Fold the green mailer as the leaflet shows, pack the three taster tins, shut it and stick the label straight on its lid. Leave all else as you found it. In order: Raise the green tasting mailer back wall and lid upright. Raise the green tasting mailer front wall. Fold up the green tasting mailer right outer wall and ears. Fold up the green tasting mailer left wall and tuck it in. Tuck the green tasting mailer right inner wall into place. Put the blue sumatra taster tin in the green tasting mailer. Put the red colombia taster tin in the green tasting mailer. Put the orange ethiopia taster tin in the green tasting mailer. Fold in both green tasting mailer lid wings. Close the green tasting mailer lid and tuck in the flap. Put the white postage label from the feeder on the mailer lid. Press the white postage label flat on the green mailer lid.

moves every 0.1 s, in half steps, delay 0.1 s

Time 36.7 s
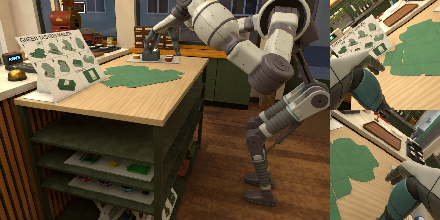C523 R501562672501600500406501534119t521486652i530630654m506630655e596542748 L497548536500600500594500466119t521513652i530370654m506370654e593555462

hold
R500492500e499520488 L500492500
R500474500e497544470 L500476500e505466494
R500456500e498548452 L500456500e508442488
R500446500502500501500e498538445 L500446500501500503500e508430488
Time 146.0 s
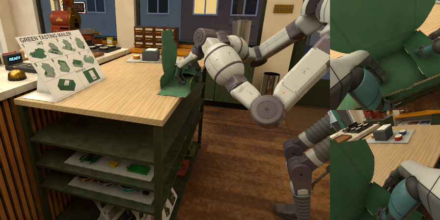C523 R530584606435572477484517597044t523527652i529590654m506593654e652575662 L532589563524595518594481473050t521481653i530411655m507409652e598592463

R497520514507486499500t500513498i500489499
R501518507514494503500t500513498i500490499m500494500e509492513
R501518503519498503500t500514497i500491499m500494500
R502516501519500503500t500514497i500490498m500494499
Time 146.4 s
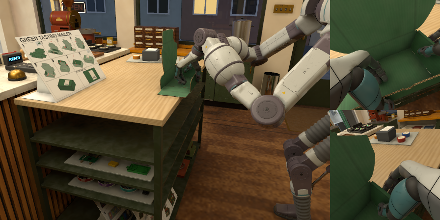C523 R530587607437574477478511597026t523537651i530581653m506586653e654574665 L532589563524595518594481473050t521481653i530411655m507409652e598592463

R503516504516500504500t499513497i500489498m500494499
R503516504514500503500t498515496i500488497m500495499
R502516505511502501500t496516495i500486496m500495499
R500516504t495518495i500486496m500496500
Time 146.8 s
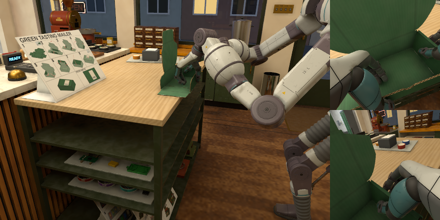C523 R531587608434574486478499597019t527540651i530579653m506578652e654573665 L532589563524595518594481473050t521481653i530411655m507409652e598592463

R499514506501502498500t494519494i500485496m500496500
R498514508496502498500i499484495
R498512508495500497500
R498512508493500496500
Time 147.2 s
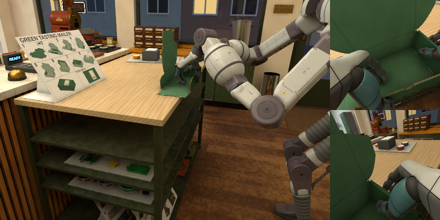C523 R531587608434574487479498598015t527540651i530578654m506574652e654574664 L532589563524595518594481473050t521481653i530411655m507409652e598592463

R498512508491500495500i500485495
R498510508491500495500t494519493
R498510508491500495500
R497508510490500497500t494520493
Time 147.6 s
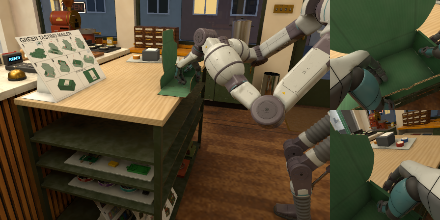C523 R531587608435574483479505598015t526540652i530578653m506573652e654574664 L532589563524595518594481473050t521481653i530411655m507409652e598592463

R498508508490498497500
R498506508491498495500
R498506508491498495500i500487496e506494510
R498506508490500497500e506494510
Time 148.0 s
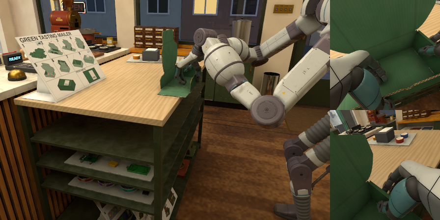C523 R531587608436574478479512597015t525539652i530577653m506573652e655575665 L532589563524595518594481473050t521481653i530411655m507409652e598592463

R500506509492500498500e507496508
R498504508495498497500e507498504
hold
hold
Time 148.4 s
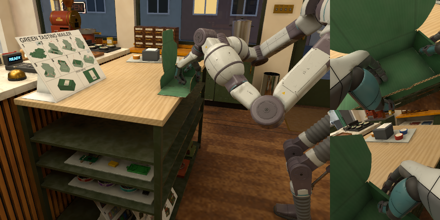C523 R531587608437573474480517597014t524540652i531576653m506573652e656574665 L532589563524595518594481473050t521481653i530411655m507409652e598592463

hold
hold
R499506506498498499500
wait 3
Rt498510497i500494498
Rt500501500i500499500
Rt500499500i500501500m500501500
hold
